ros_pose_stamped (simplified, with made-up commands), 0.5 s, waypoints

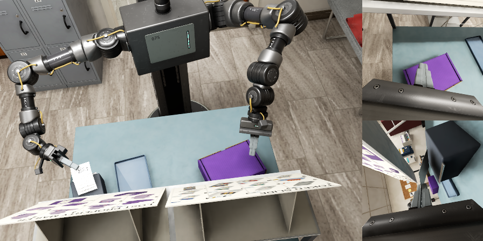R 517 -511 130, 69 72 -10, -14 -1 -99, 0. L 703 145 198, 57 -30 -77, -47 -88 -1, 0. Base. Camera 1204 -175 1279, -55 9 -83, 27 96 -8
right_pose: {position: {x: 0.5172, y: -0.5113, z: 0.1298}, orientation: {x: -0.675, y: 0.311, z: -0.222, w: 0.632}}
right_gripper: {position: 0.0002}
left_pose: {position: {x: 0.7032, y: 0.1453, z: 0.1981}, orientation: {x: 0.912, y: -0.228, z: 0.333, w: 0.080}}
left_gripper: {position: 0.0000}
base: {forward: 0.0000, left: 0.0000, turn_left: 0.000}

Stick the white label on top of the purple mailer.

right_pose: {position: {x: 0.5341, y: -0.4303, z: 0.1499}, orientation: {x: -0.676, y: 0.308, z: -0.218, w: 0.633}}
right_gripper: {position: 0.0000}
left_pose: {position: {x: 0.7036, y: 0.1453, z: 0.1976}, orientation: {x: 0.912, y: -0.228, z: 0.332, w: 0.080}}
